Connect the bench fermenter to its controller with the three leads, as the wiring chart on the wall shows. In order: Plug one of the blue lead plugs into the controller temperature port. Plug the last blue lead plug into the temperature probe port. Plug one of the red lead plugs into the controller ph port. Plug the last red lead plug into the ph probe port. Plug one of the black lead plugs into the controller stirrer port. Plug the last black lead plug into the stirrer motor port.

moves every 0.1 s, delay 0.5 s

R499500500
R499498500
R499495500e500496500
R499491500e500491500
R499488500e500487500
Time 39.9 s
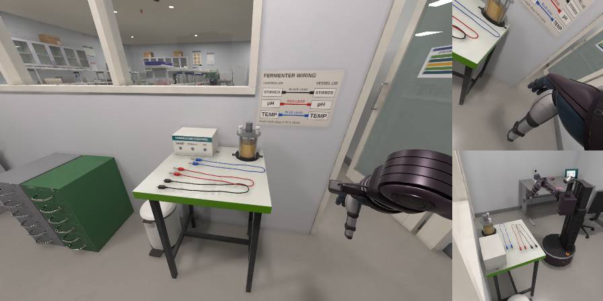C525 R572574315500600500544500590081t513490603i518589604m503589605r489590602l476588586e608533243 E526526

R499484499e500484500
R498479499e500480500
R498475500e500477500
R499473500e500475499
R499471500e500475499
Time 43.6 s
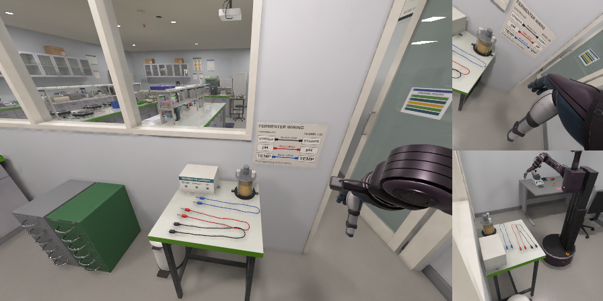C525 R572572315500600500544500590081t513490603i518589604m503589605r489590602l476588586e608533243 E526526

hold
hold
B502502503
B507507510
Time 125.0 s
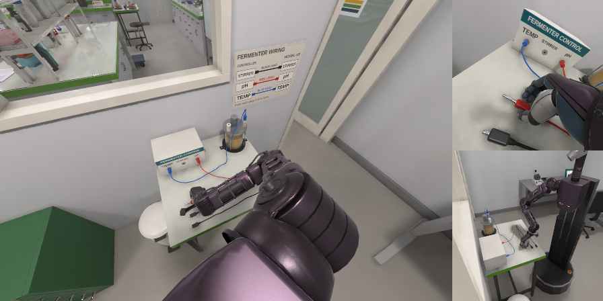C550 R465672317477597493470500595021t513523604i520557605m505557605r491534555l482533550e541604320 E452551

Rt500505500i500494500m500495500
R500500500t500505500i500495500m500495500
Rt500505500i500494500m500495500
Rt500503499i500498499m500499499
Rt501509497i499496498m500497498r500500499l500500499
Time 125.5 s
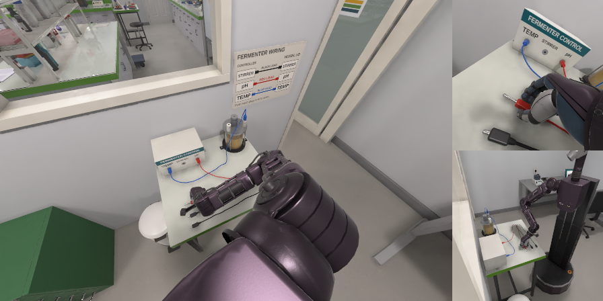C550 R465672317477597493470500595019t513523605i520555606m505555605r492534555l482533550e541604320 E452551

Rt501515495i498494497m499495497r500500497l500500498
R499500499t501516494i498492497m499493497l501500498
R499499499l501500498
R499495499r500500498l501500498
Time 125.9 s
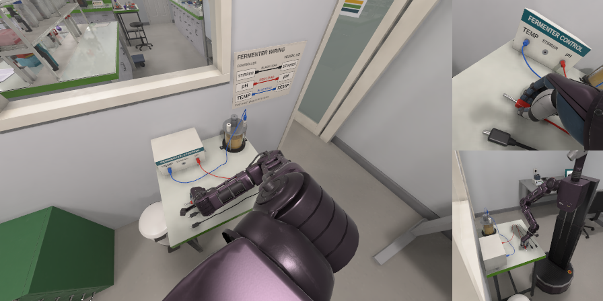C550 R465672317477597493470500595011t513526605i520550606m506550606r492534555l482533550e541604320 E452551

R500489499t502514495r500500498
R500481499r500500498l500500498
R500476500
R499482500m500493497r500500498l500500498e501492507
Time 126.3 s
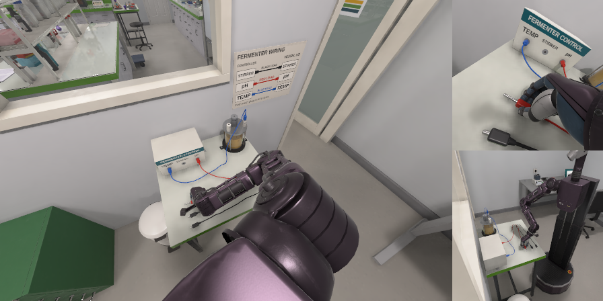C550 R465673317477597493470500595009t512528604i520550605m505550605r492534553l482533548e541604320 E452551

Re499495504
hold
Rr500501499l500501499
R501499499501499500500
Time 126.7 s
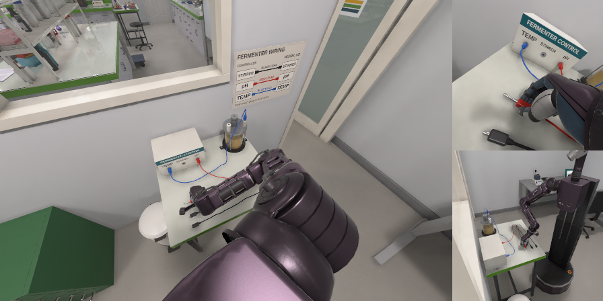C550 R465668317477597493470500595009t512528604i520550605m505550605r492534551l483533546e542603321 E452551

R506492501503495499500
R514485505506489497500
R527479512510485494500r500501499l500501499
R539476518513484493500
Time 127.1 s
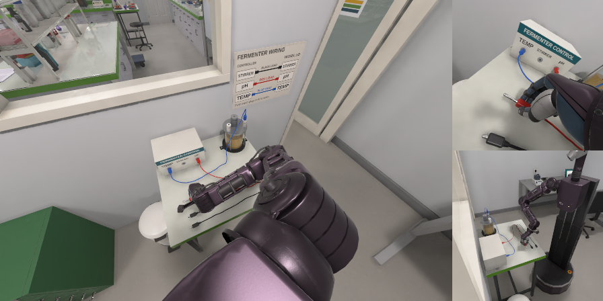C550 R465664317477597493470500595009t512528604i520550605m505550605r492533549l482533544e542601323 E452551

R546475522516484492500
R547476524517485492500
R544477526517487492500r499501499
R543476528517488491500
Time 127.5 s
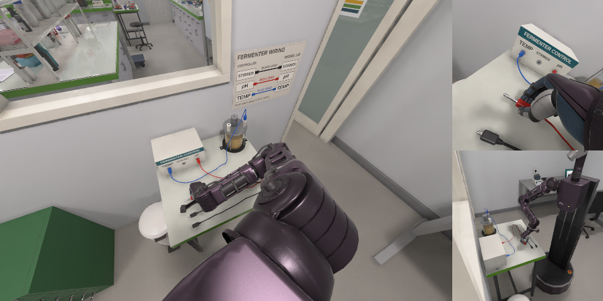C550 R468661318479598495463497593009t513528604i520550605m505550605r492534548l482534544e546598324 E452551

R541476530518488490500
R540475532518489490500
R537474533519489490500
R534472535520488490500
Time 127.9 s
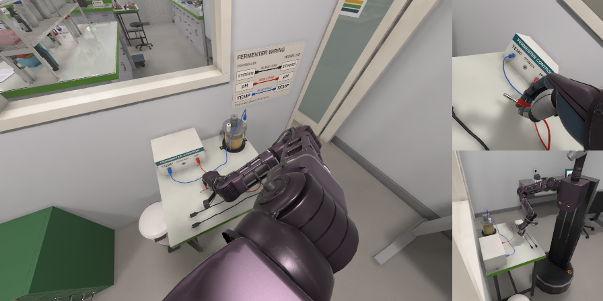C550 R486651327489599513442483580009t513528604i520550605m505550605r492535547l482535543e560582327 E452551

R529471537520488489500
R524470539521489489500
R518468541521489488500e510474489
R513467543522489488500
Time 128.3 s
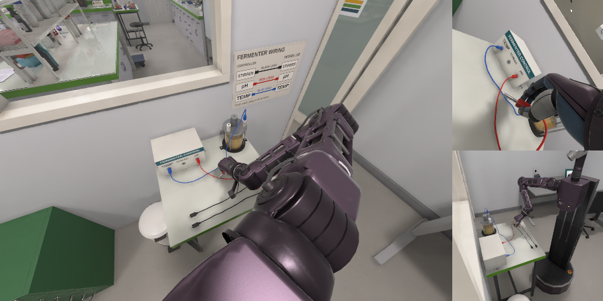C550 R503641340498593536427474563009t513528604i520550605m505550605r491536547l482535543e572564326 E452551

R506466544522489488500
R499467544521489487500
R489468544521490487500
R481470544521490487500
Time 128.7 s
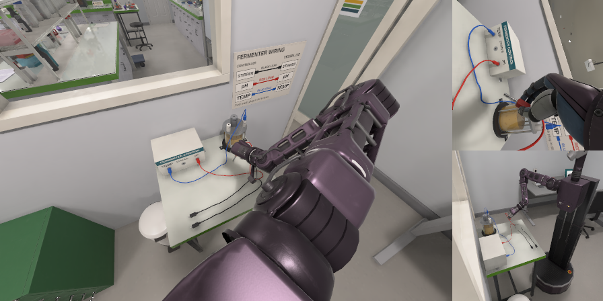C550 R516629357503579561414471541009t513528604i520550605m505550605r491536547l482535543e578548322 E452551

R472478542519491487500
R468486538518491488500
R473499525513493491500
R484510512507496495500
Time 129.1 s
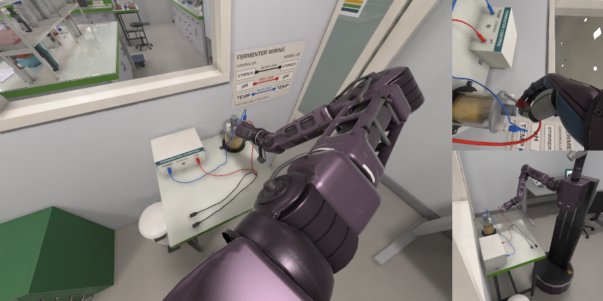C550 R520614375503557582404478519009t513528604i520550605m505550605r491536547l482535543e580541319 E452551

R492510502
R497504499
hold
hold
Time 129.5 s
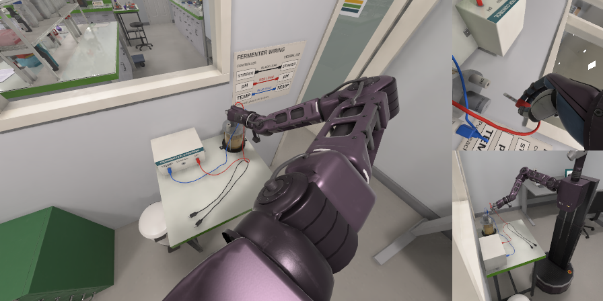C550 R510604394499531595400494501009t513528604i520550605m505550605r491536547l482535543e577548323 E452551

hold
hold
Rt500514495
hold
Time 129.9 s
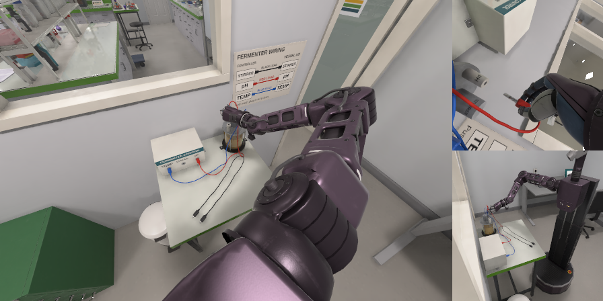C550 R506607397497526597400498497009t513528604i520550605m505550605r491536547l482535543e575554325 E452551

hold
R499511499501500499500
R498522500502500498500
R498523500
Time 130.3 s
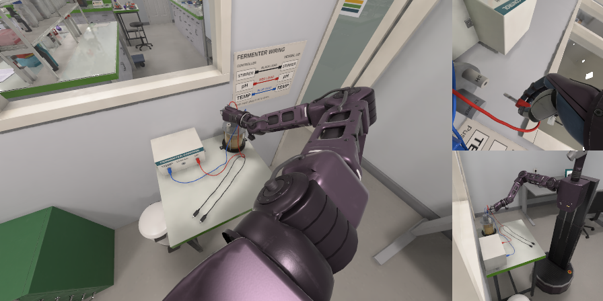C550 R506607397497526597400498497009t513528604i520550605m505550605r491536547l482535543e574554325 E452551

R498516500
R499510499
R499506498
R500505499
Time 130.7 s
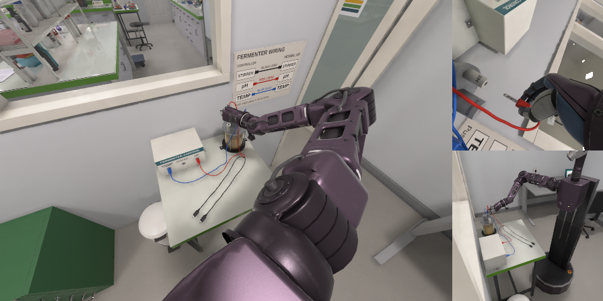C550 R506608397497525597400499497009t512528604i520550605m505550605r491536547l482535543e574555325 E452551

R500505499
R499505499
R499504499
hold
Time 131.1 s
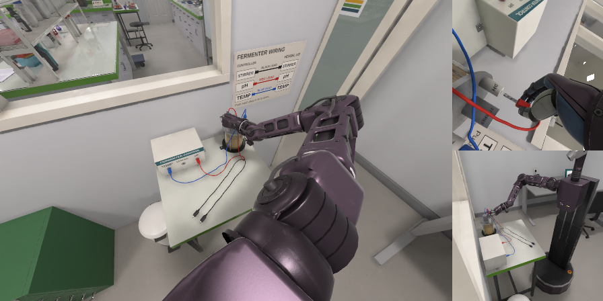C550 R506616397497524597400500497009t512528604i520550605m505550605r491536547l482535543e572560326 E452551

hold
R499500499
hold
Rt502518494i499490497m499491496
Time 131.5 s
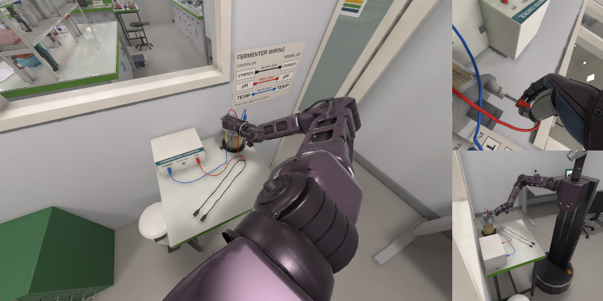C550 R506618397497524597400500497009t512528604i520550605m505550605r491536547l482535543e571561327 E452551

Rt504529486i497484494m499485493r500500501l500500501
Rt505535480i496481491m499482490
R500503499t505535480
R500507499t505536480i496481491m499482490r500500499l501500500
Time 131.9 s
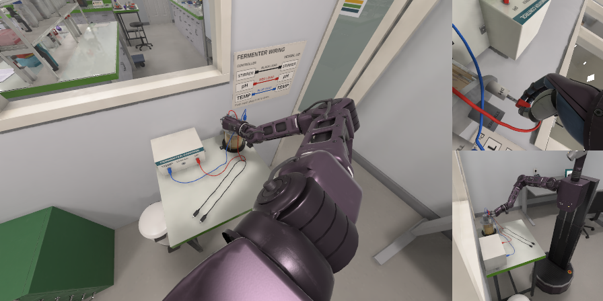C550 R506619397497524597400500497009t512528604i520550605m505550605r491536547l482535543e571562327 E452551

R500510499
R501511499t505536479
R501511500
R500509500
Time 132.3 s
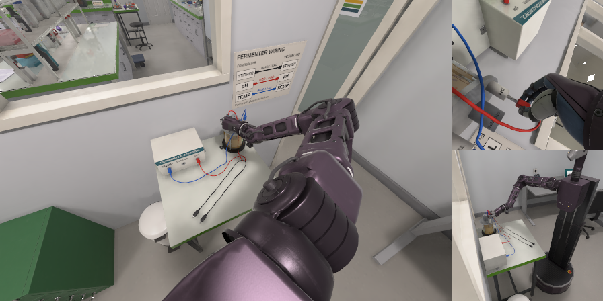C550 R506619397497524597400500497008t513529604i522549605m505549605r491536548l481535543e571562327 E452551

R500509499
R501509498
R501509500
R501507501i498479490
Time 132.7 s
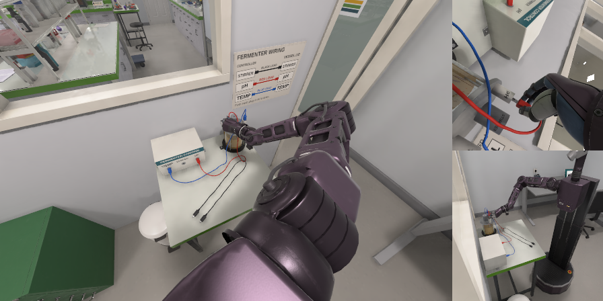C550 R506622397497524597400499497008t511529604i519549605m504549605r491536547l482535543e570564327 E452551

R500506501
R500506502
R499506501
R499506500
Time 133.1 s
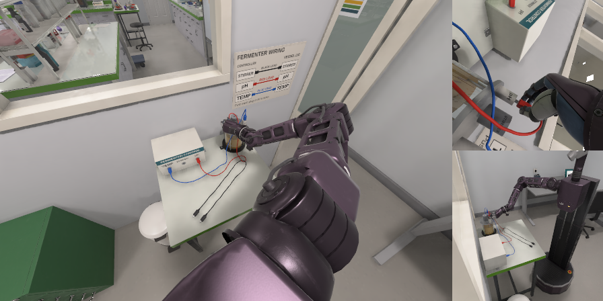C550 R506624397497523597400499497008t511529604i518549605m504549605r491536547l482535543e570565328 E452551

R499507500
R500508499
R500508500
R500509500
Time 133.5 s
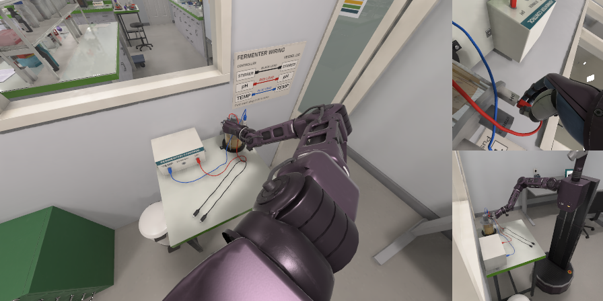C550 R506625398497523597400499497008t511529604i518549605m504549605r491536547l482535543e570566328 E452551

hold
hold
R500501500
R500496500
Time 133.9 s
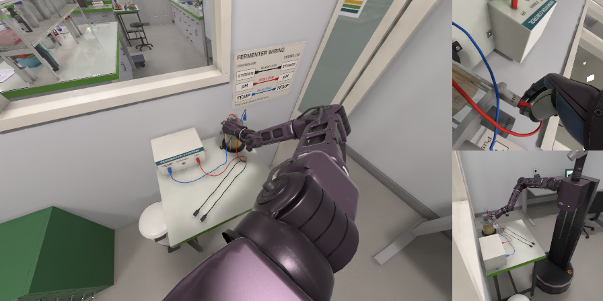C550 R506625398497523597400499497008t510529604i518549605m504549605r491536547l482535543e569567328 E452551

R499495500
hold
hold
hold
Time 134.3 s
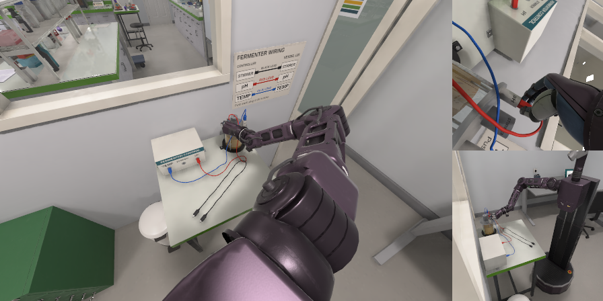C550 R506626398497523597400499498008t510529604i518549605m504550605r491536547l482535543e569567329 E452551

R500500499t503519492i499489496m500490495
R500502499t499500500i499500500m500499500
Rt500498500i500502500m500502500
R500501499t500496500i500504500m500504500
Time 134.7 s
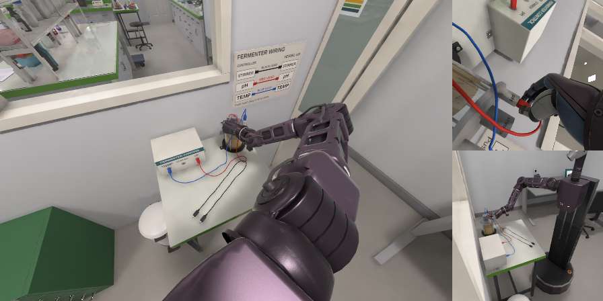C550 R506625397497525597400500497008t512529604i518549605m504549605r491536547l482535543e570565327 E452551

R500496499t501492500i500508500m500508500r500500501l500500501
R499489498t501493500i501507500m501508500r500497503l500500503
R498480496t501496500i501504500m501504500r500499505l500499503
R499476496r500499503l501498505
R499483497t500501500r500500502l501498503
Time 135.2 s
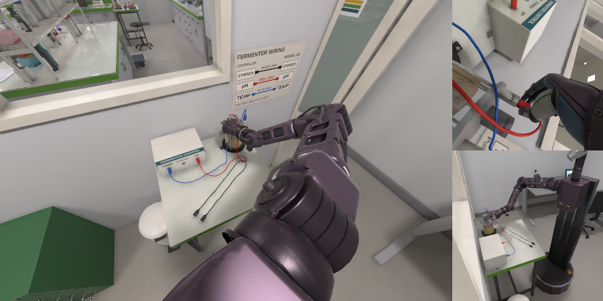C550 R506625397497524597400500497012t511527604i518551606m504551605r491536547l482535543e570566327 E452551

Ri501499500r500500502l500499502
R499499499l500500502
Rr500500502
R500498498r500500502
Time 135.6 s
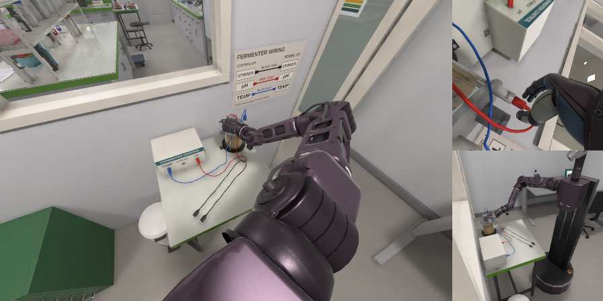C550 R506621396498524597400500498026t512520604i519559606m505559605r491534550l482535545e571563327 E452551

R500490491
R500480481499500500500r500500501
R500469469495500503500
R500464462489500507500
